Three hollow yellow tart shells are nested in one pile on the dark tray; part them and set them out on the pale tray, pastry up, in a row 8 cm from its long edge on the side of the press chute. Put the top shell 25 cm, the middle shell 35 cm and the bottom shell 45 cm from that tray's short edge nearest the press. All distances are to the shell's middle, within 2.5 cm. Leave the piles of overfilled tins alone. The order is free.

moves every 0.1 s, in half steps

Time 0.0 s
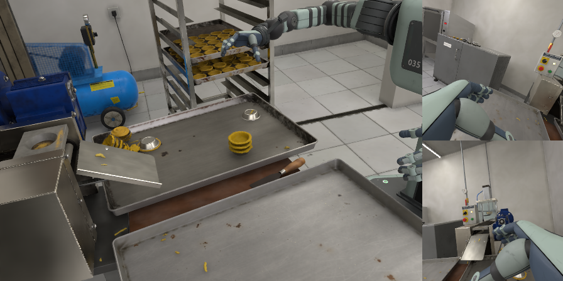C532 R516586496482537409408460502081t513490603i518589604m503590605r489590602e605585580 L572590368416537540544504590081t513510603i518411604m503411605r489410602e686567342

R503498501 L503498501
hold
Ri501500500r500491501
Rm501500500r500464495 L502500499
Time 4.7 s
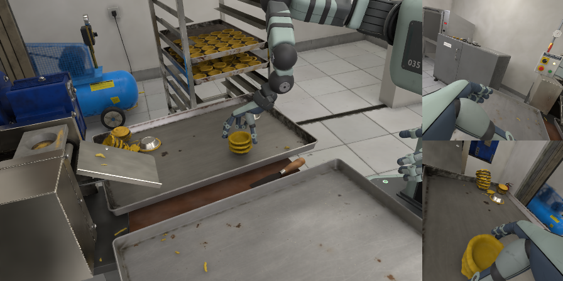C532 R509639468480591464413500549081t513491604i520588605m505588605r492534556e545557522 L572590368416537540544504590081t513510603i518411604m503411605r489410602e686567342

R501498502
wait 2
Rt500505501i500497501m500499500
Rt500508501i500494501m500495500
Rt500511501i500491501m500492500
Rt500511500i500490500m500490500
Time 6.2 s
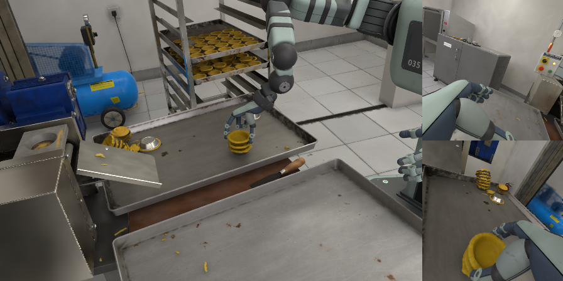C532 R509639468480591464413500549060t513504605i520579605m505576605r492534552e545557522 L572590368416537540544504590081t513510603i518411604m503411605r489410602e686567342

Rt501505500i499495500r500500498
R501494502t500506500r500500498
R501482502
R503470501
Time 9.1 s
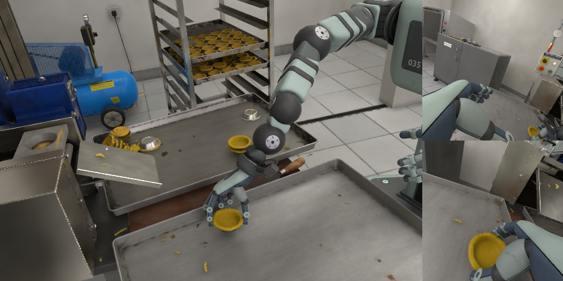C532 R496644389497590456400500508060t512505604i520578605m505575605r492536549e557574462 L572590368416537540544504590081t513510603i518411604m503411605r489410602e686567342

R499522503
R502510504
R502502504
hold
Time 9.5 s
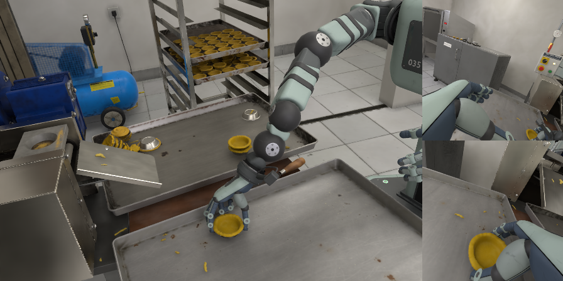C532 R496648389496590456400500508059t512505604i520578605m505575605r492536549e558576461 L572590368416537540544504590081t513510603i518411604m503411605r489410602e686567342

Rt502505501i500496501
hold
hold
hold
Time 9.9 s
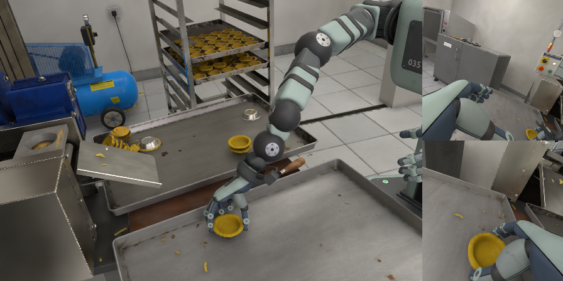C532 R496648389496590456400500508060t513504605i520578606m505575605r492536549e558576461 L572590368416537540544504590081t513510603i518411604m503411605r489410602e686567342

R500498504
hold
R502498504t499506499
hold
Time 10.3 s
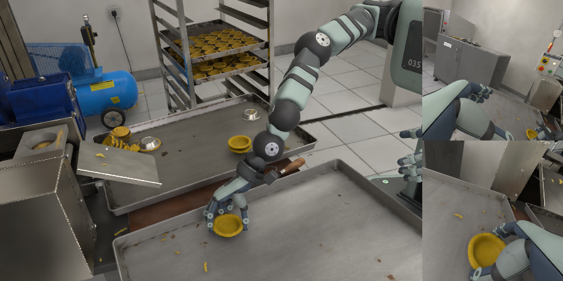C532 R496648389496590456400500508060t513505605i520578606m505575605r492536549e558576461 L572590368416537540544504590081t513510603i518411604m503411605r489410602e686567342

hold
hold
R502502504
hold
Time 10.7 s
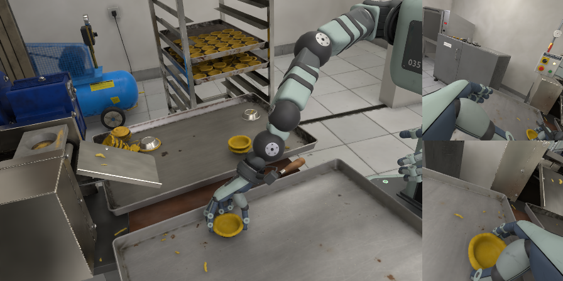C532 R496648389496589455400500508059t512505604i520578606m505575605r492536549e558576461 L572590368416537540544504590081t513510603i518411604m503411605r489410602e686567342

R502498504t501505501m500499501
hold
R501498502
hold
hold
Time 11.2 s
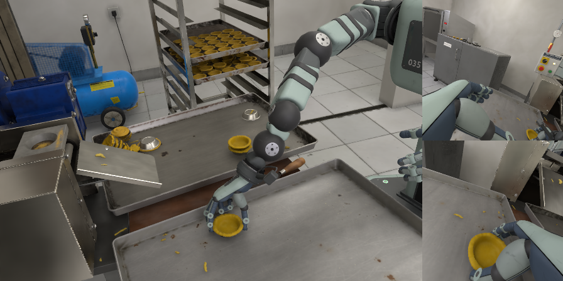C532 R496648389496590456400500508060t513505605i520578606m505575605r492536549e558576461 L572590368416537540544504590081t513510603i518411604m503411605r489410602e686567342

hold
Rt501505500
Rt501502500i500498500
Rt500499500i500501500m500501500
hold
Ri500501500
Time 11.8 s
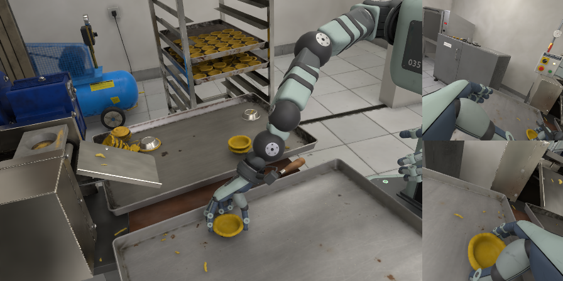C532 R496648389496590456400500508062t513503605i520580605m505576605r492536549e558576461 L572590368416537540544504590081t513510603i518411604m503411605r489410602e686567342

Rt500499500i500501500m500502500
Rt500498500i500502500m500503500
Rt500493500i500505500m500509500r500500501
Rt500490500i500506500m500513500r500499504
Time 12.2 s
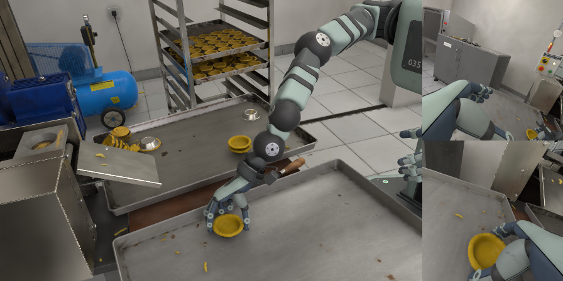C532 R496648389496590456400500508068t513500605i520583606m505579605r492536549e558576461 L572590368416537540544504590081t513510603i518411604m503411605r489410602e686567342

Rt500491499i500506499m500514499
Rm500510499r500499504
Rr500499503
Ri500499500m500498500r500499503
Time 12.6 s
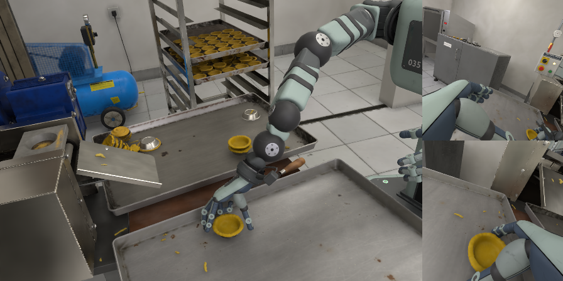C532 R496648389496590456400500508081t513492604i520588605m506593605r492534554e558576461 L572590368416537540544504590081t513510603i518411604m503411605r489410602e686567342

Rm500495500
hold
Ri500502499
Rm500499501
hold
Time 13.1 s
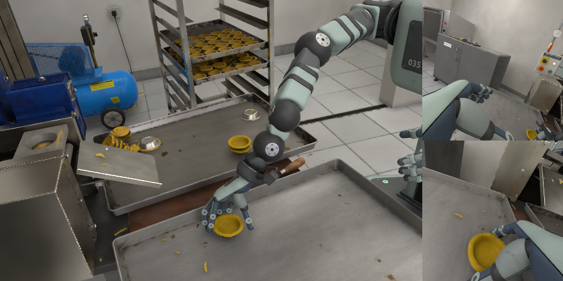C532 R496648389496590456400500508081t513492604i520584606m506588605r492534555e558576461 L572590368416537540544504590081t513510603i518411604m503411605r489410602e686567342

R502488504
R502472504
R502450508500502500500
R504430518500504500500
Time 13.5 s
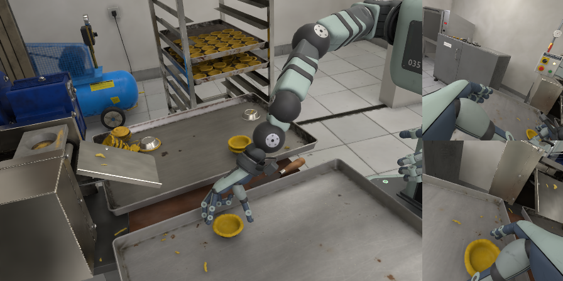C532 R496642389496590456400500509081t513492604i520584606m506588606r492534555e557572463 L572590368416537540544504590081t513510603i518411604m503411605r489410602e686567342

R508432545500508500500
R514446575500510500500
R515468595502512499500
R517486603502514499500
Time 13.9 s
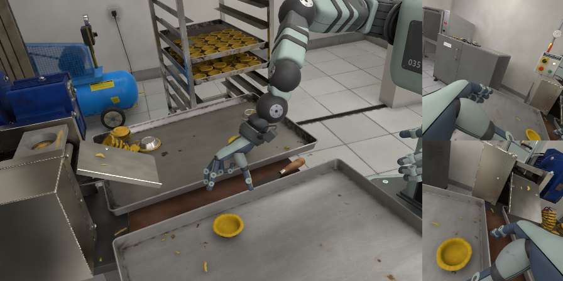C532 R499630406492590457401500517081t513492604i520584606m506588606r492534555e551557476 L572590368416537540544504590081t513510603i518411604m503411605r489410602e686567342

R519498604502516499500
R519500604502518499500
R519500604502518499500
R519500604502518499500
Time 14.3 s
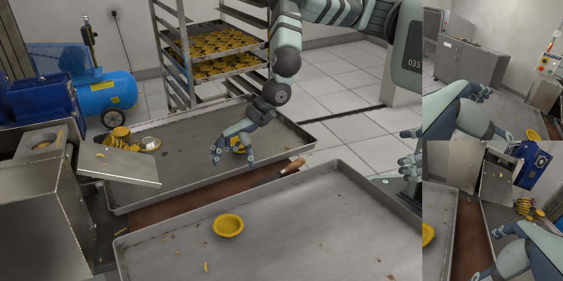C532 R502630426487590458404500528081t513492604i520584606m506588606r492534555e547551492 L572590368416537540544504590081t513510603i518411604m503411605r489410602e687567342

R519500604502518499500e493490568
R519500604504518498500e496494569
R519500604503516496500
R517500605502514499500
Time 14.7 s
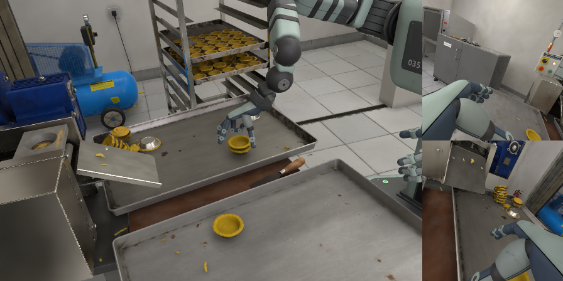C532 R506631451483591462409500542081t513492604i520584606m506588606r492534555e546549508 L572590368416537540544504590081t513510603i518411604m503411605r489410602e687567342

R518504596502512499500
R515510586502510499500
R512516561500508500500
R507518537500504500500
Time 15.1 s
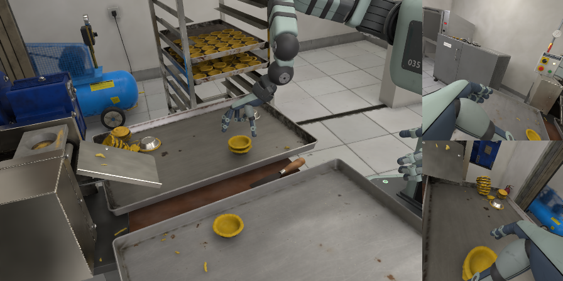C532 R509633466480591463412500548081t513492604i520584606m506588606r492534555e547549521 L572590368416537540544504590081t513510603i518411604m503411605r489410602e686567342

R504514518
R501506506
hold
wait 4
R502500499
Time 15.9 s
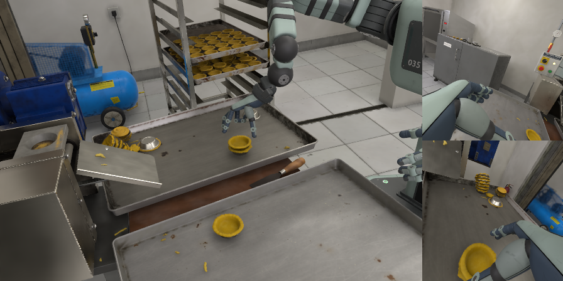C532 R509635469480591464412500548081t513492604i520584606m506588606r492534555e547550522 L572590368416537540544504590081t513510603i518411604m503411605r489410602e686567342

hold
hold
R500508500
R500520500
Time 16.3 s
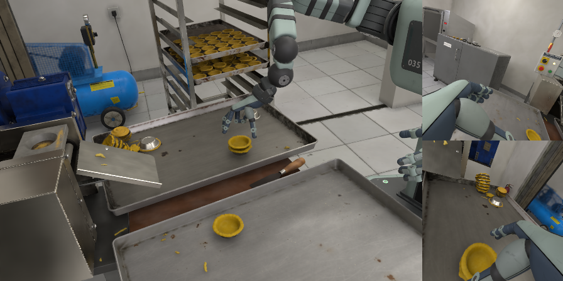C532 R509636468480591464412500548081t513492604i520584606m506588606r492534555e547551522 L572590368416537540544504590081t513510603i518411604m503411605r489410602e686567342

R500528500
R499530498
R499526498
R502518499
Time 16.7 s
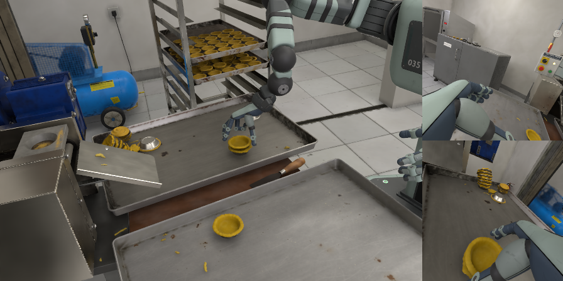C532 R508641468480591464412500548081t513492604i520584606m506588606r492534555e546554519 L572590368416537540544504590081t513510603i518411604m503411605r489410602e686567342

R503508501
hold
R501500502
hold
Rt500505501i500502499m500499500
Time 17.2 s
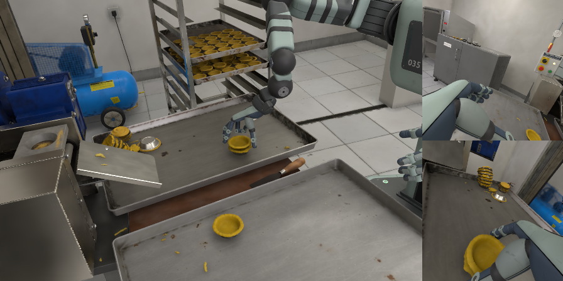C532 R508643468480591464412500548081t513492604i520584606m506588606r492534555e545555519 L572590368416537540544504590081t513510603i518411604m503411605r489410602e686567342

Rt500508501i500499500m500496500
Rt500511500i500496499m500492499
Rt500511500i500494499m500490500
Rt500511500m500489500
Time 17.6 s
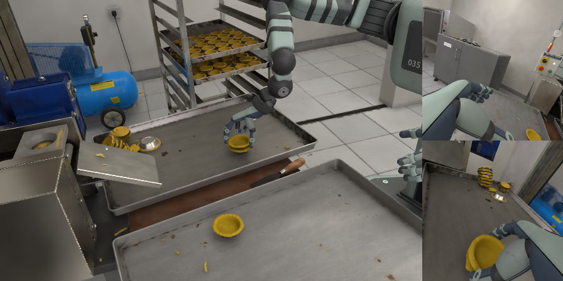C532 R508643468480591464412500548062t513503604i520578606m505579605r492534555e545555519 L572590368416537540544504590081t513510603i518411604m503411605r489410602e686567342

Rt500498500i500507499m500489500
Rt500503500i500501500m499500500
Rt500509500i500497500m500501500r500500498
Rt500511500
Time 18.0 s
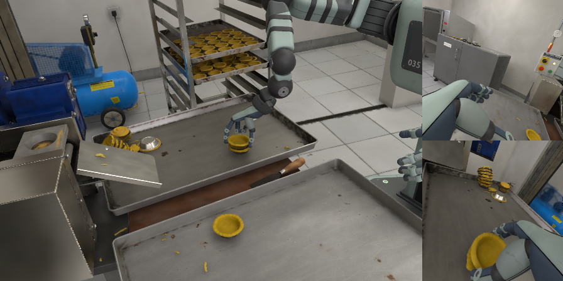C532 R508643468480591464412500548059t513506605i520579605m505577605r492534554e545555519 L572590368416537540544504590081t513510603i518411604m503411605r489410602e686567342

Rt500507500m500498500r500500497
Ri500496501m500496500
Rr500500498
Rr500500498
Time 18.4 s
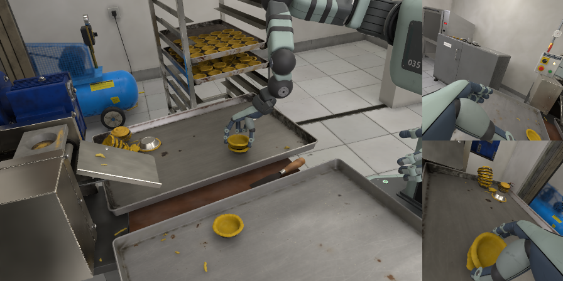C532 R508643468480591464412500548058t513507605i520579606m505576606r492534552e545555519 L572590368416537540544504590081t513510603i518411604m503411605r489410602e686567342

R501496502
R501484502
R501472502t500506500i499496500r500501498
R503466501
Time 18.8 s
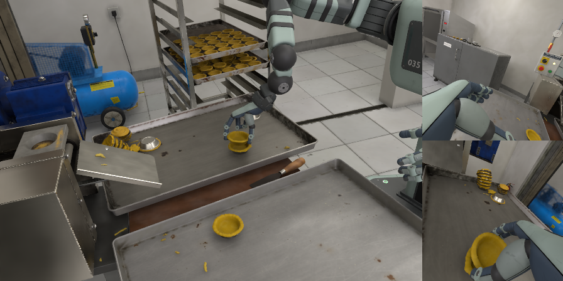C532 R508639468480591464412500548058t513507605i520578606m505576606r492534550e546553520 L572590368416537540544504590081t513510603i518411604m503411605r489410602e686567342

R500468500e504490509
R500482500
R501494502
hold
hold
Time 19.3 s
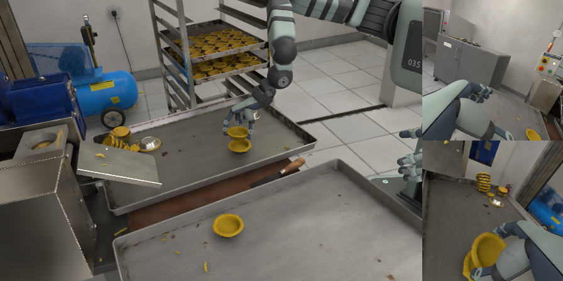C532 R508636468480591464412500548058t513507605i520578605m505576606r492535549e547551521 L572590368416537540544504590081t513510603i518411604m503411605r489410602e686567342

R503490492
R506482480500498500500
R508482456500494500500
R511486435500492500500
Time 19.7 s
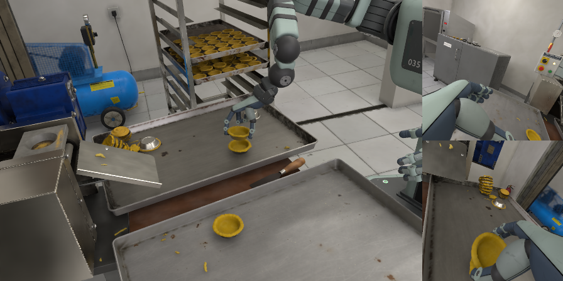C532 R509634465481591464412500547058t513507605i520578605m505576606r492535549e547549517 L572590368416537540544504590081t513510603i518411604m503411605r489410602e686567342

R514492418498490501500
R517496407498486501500
R517498403498484501500
R518498405500484500500
